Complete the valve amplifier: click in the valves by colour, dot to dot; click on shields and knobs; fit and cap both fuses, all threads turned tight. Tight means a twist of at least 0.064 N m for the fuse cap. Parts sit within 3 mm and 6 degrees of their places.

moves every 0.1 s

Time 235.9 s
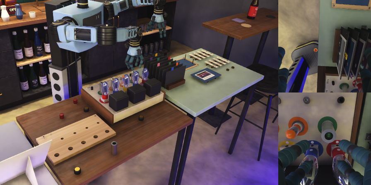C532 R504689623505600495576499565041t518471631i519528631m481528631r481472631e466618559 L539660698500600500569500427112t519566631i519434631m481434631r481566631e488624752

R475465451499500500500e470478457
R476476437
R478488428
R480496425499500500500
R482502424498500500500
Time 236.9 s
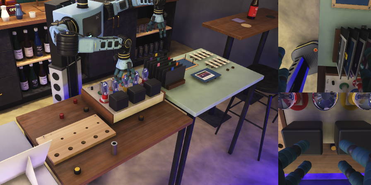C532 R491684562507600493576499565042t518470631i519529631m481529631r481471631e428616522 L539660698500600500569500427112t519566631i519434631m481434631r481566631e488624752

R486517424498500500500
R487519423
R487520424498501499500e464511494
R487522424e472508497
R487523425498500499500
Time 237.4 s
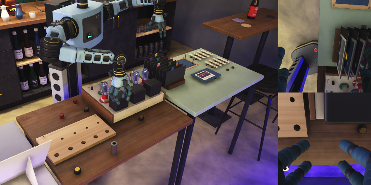C532 R487692530508599492576499565042t518470631i519529631m481529631r481471631e411621517 L539660698500600500569500427112t519566631i519434631m481434631r481566631e488624752

R487524425
R488526426497500499500
R487528427
R488531428
R488532432
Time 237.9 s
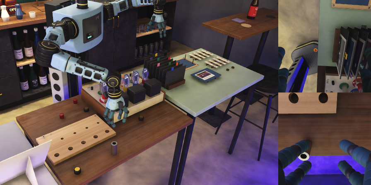C532 R484703499509599491576499565042t518470631i519529631m481529631r481471631e407626517 L539660698500600500569500427112t519566631i519434631m481434631r481566631e488625752

R489531442e516508500
R491528455e516509501
R494519472e512506501
hold
hold
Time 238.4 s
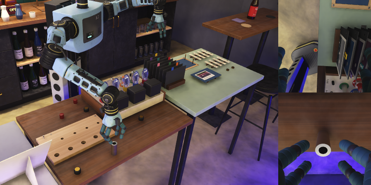C532 R482712485509599491576500565042t518470631i519529631m481529631r481471631e412629517 L539660698500600500569500427112t519566631i519434631m481434631r481566631e488624752

hold
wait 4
R499499501
R499499502
hold
hold
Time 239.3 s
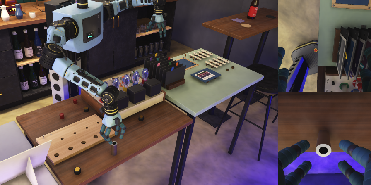C532 R482712485509599490576500565042t518470631i519529631m481529631r481471631e412629517 L539660698500600500569500427112t519566631i519434631m481434631r481566631e488624752

hold
R503502495
R507505489
R509512485
R509517486
R507520490499500499500
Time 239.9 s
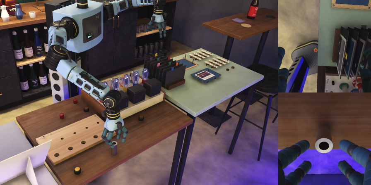C532 R485716481508599490576500565042t518470631i519529631m481529631r481471631e418631518 L539660698500600500569500427112t519566631i519434631m481434631r481566631e488624752

R503518495
hold
R499505500
hold
hold
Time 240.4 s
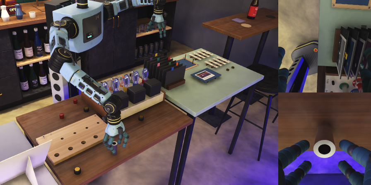C532 R486721479509599489576500565042t518470631i519529631m481529631r481471631e420634519 L539660698500600500569500427112t519566631i519434631m481434631r481566631e488624752

hold
Rt500506500i500494500m500494500r500506500
R499500500t500512500i500488500m500488500r500512500
R499501500t500513500i500488500m500488500r500513500
Rt500512500i500488500m500488500r500513500
Rt500505498i500491497m500493497r500508497
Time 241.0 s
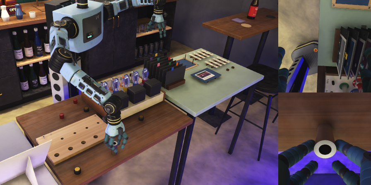C532 R486721479509599489576500565025t518481632i519522632m481518631r481483631e421634519 L539660698500600500569500427112t519566631i519434631m481434631r481566631e488624752

R499498501t500515493i500474488m500479490r500521489
R499487502t500525486i500461476m500468479r500531479
R500472504t500527485i500459474m500470479r500529479
R500454512t500530485i500457473m500474482r500526482
R500442522r500525483e479474496 Le501499499
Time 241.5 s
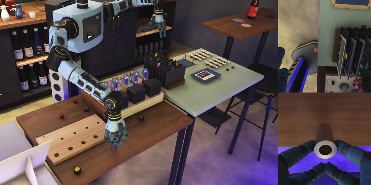C532 R487716480509599489576500565021t518482630i519520631m481505626r481496625e417631518 L539660698500600500569500427112t519566631i519434631m481434631r481566631e488624752

R501436534t500528486
R501437544
R502442553
R503448560501500501500
R503454565
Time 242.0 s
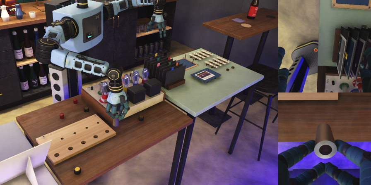C532 R487688499510599489576500565021t518482630i519520631m481505626r481496626e407622517 L539660698500600500569500427112t519566631i519434631m481434631r481566631e488624752

R503459569
R503464572e503487501
R503469574e510485502
R503473576e518483503
R503477578
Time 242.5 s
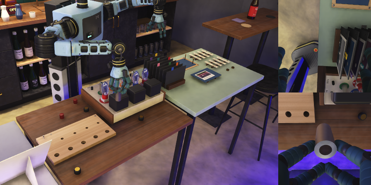C532 R488673529510599489576500565021t518482630i519520631m481505626r481496626e408616517 L539660698500600500569500427112t519566631i519434631m481434631r481566631e488624752

R503481578
R503485579
R503488580
R503491581e547481515
R503496581e551481520
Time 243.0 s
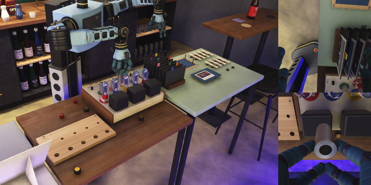C532 R488667559509599489576500565021t518482630i519520631m481505626r481496626e423610521 L539660698500600500569500427112t519566631i519434631m481434631r481566631e488624752

R503500581e554481526
R503506580
R503511579
R502520577
R502527572i500457471r500525482
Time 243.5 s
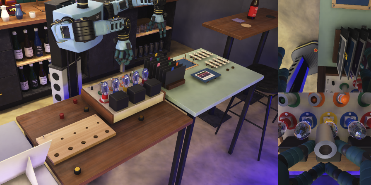C532 R489670595509599488576501565021t518482630i519520631m481505626r481496626e446604536 L539660698500600500569500427112t519566631i519434631m481434631r481566631e488624752

R501532560e544508540
R500531544e532509532
R499523526
hold
hold
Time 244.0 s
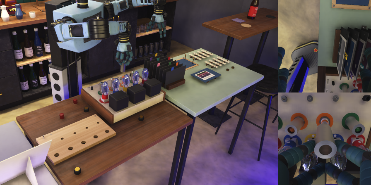C532 R489680613509599489576501565021t518482630i519520631m481505626r481496626e459607549 L539660698500600500569500427112t519566631i519434631m481434631r481566631e488624752

R498501501
hold
hold
R502506494501500498500
R505512489502500496500
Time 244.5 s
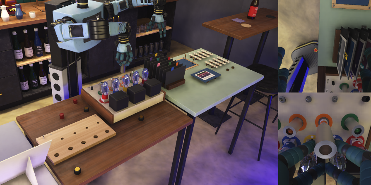C532 R489681613509599490576499565021t518482630i519520631m481505626r481496626e459607549 L539660698500600500569500427112t519566631i519434631m481434631r481566631e488624752

R504519489
R502523493
R499527498501500499500
R499529500
R498530500
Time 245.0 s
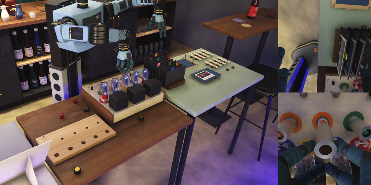C532 R491693610512599492576496565021t518482630i519520631m481505626r481496626e459613547 L539660698500600500569500427112t519566631i519434631m481434631r481566631e488624752

R498529500
R498524499
R499519499e504507504
R499514500
R499511500
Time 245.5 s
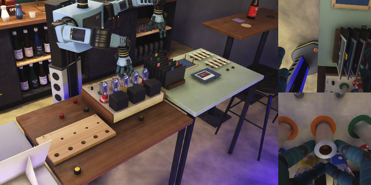C532 R491702610512599492576496565021t518482630i519520631m481505626r481496626e461617548 L539660698500600500569500427112t519566631i519434631m481434631r481566631e488624752

R498507500
hold
hold
Rt500527487
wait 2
R499502500t500515495i500475489m500486492r500514492
Rt500501500i500501500m500501500r500501500
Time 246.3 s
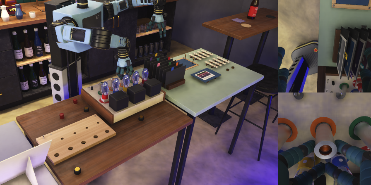C532 R491703610512599492576496565022t518482630i519520631m481506626r481495626e461618548 L539660698500600500569500427112t519566631i519434631m481434631r481566631e488624752

R499503501t500498500i500502500m500502500r500498500
R499502500t500496500i500504500m500504500r500496500
R499494500500500501500t500492500i500506500m500511502r500487502
R499485500501500502500t500491500m500514503r500484503
R499479499502500505500t500496501i500503500m500514504r500485504
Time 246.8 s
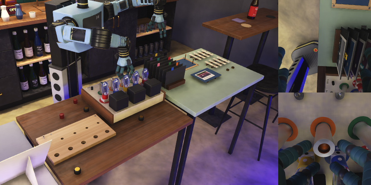C532 R491701611511599493576497565038t518472631i519527631m481518629r481482629e461618548 L539660698500600500569500427112t519566631i519434631m481434631r481566631e488624752

R500478499503500507500m500510503r500490503
R500484499r500494502
Rt500501500m500504501r500496501
hold
hold
hold
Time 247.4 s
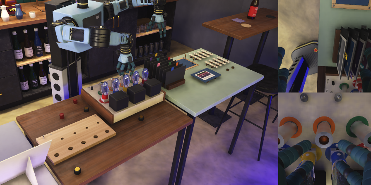C532 R491696611505600495576500565038t518473631i519527631m481526631r481474631e460616547 L539660698500600500569500427112t519566631i519434631m481434631r481566631e488624752

hold
hold
R499500498
hold
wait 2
R498500500t500506500i500493500m500495500r500505500
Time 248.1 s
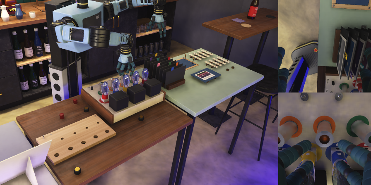C532 R491696610505600495576500565037t518473631i519527631m481526631r481474631e460616547 L539660698500600500569500427112t519566631i519434631m481434631r481566631e488624752

R498501500t500510500i500489500
Rt500505500i500494500m500495500r500505500
R498502500t500505500i500494500m500495500r500505500
Rt500503500m500495500r500505500
R499502500t500502499i500497499m500498499r500501499
